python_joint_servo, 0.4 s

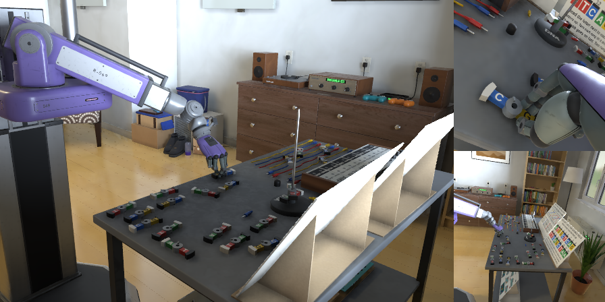R joints -54 64 46 -41 -49 89, 444 401 19, 2 10 -99, 99 -16 0, 9, tips 15 37 122, 23 62 122, 7 60 123, -8 28 67, -17 30 58. Torso joints 706. Base. Camera 1295 -597 525, -60 74 -31, 77 64 3
arm.servo_j([-0.941, 1.119, 0.046, -0.723, -0.851, 1.553])
arm.gripper.move(0.009)
arm.move_thumb(0.015, 0.037, 0.122)
arm.move_index(0.023, 0.062, 0.122)
arm.move_middle(0.007, 0.060, 0.123)
arm.move_ring(-0.008, 0.028, 0.067)
arm.move_little(-0.017, 0.030, 0.058)
torso.move(0.706)
base.move(0.000, 0.000, 0.000)

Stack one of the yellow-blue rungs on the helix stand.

arm.servo_j([-0.890, 1.201, 0.027, -0.645, -0.834, 1.352])
arm.gripper.move(0.000)
arm.move_thumb(0.016, 0.048, 0.118)
arm.move_index(0.023, 0.058, 0.122)
arm.move_middle(0.006, 0.052, 0.120)
arm.move_ring(-0.008, 0.029, 0.064)
arm.move_little(-0.017, 0.031, 0.057)
